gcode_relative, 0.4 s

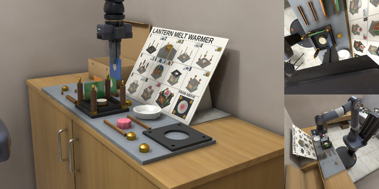R 540 -30 181, 0 0 -100, 100 -1 0, 3. Base. Camera -37 -1075 414, 53 80 -29, 84 -55 1

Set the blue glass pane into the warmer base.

G91 G1 X0.0 Y0.9 Z-60.9 A-0.5 B0.3 C0.5 S0.2
